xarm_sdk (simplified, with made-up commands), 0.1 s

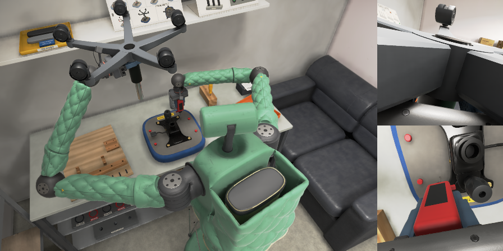R 751 -162 1029, 0 0 -100, 12 99 0, 42. L 530 146 1633, -4 -100 7, -100 4 0, 49. Base. Camera -407 455 2251, 58 -34 -74, -53 -85 -3
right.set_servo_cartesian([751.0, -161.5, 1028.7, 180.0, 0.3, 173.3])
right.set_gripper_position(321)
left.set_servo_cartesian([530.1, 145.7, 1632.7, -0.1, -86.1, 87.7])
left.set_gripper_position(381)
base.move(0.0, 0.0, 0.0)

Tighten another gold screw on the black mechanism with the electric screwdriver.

right.set_servo_cartesian([701.3, -153.5, 1030.5, 180.0, 0.0, 173.3])
right.set_gripper_position(246)
left.set_servo_cartesian([530.2, 145.3, 1636.8, -0.8, -86.4, 88.4])
left.set_gripper_position(306)
base.move(0.1, 0.0, 0.0)
